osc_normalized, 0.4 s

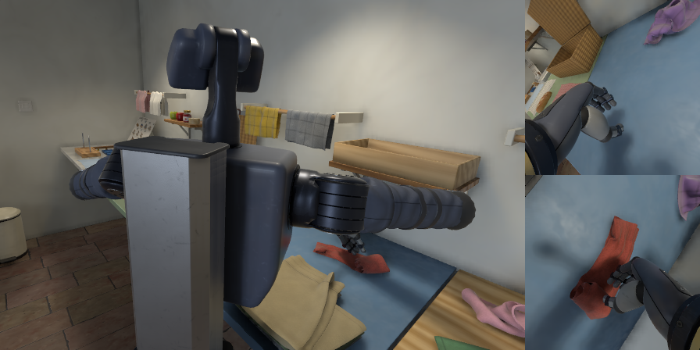R 501 -324 51, -16 -64 -75, 59 55 -59, 24, tips 15 27 125, 21 66 126, 4 66 125, -13 66 122, -28 68 109. L 509 253 97, 4 1 -100, -99 -11 -4, 38, tips 15 -20 124, 21 -73 125, 4 -73 125, -13 -74 121, -28 -76 109. Base. Camera -454 -217 556, 93 24 -27, 27 -96 5

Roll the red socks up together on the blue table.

[0.015, 0.007, 0.088, 0.213, -0.289, 0.024, 0.51, 0.000, 0.000, 0.000, 0.000, 0.000, 0.000, 0.000, 0.000, 0.000, 0.000, 0.000, 0.000, 0.000, 0.000, 0.000, 0.000, 0.000, 0.000, 0.000, 0.000, 0.000, 0.20, 0.000, 0.000, 0.000, 0.000, 0.000, 0.000, 0.000, 0.000, 0.000, 0.000, 0.000, 0.000, 0.000, 0.000, 0.000, 0.000, 0.000, 0.000]
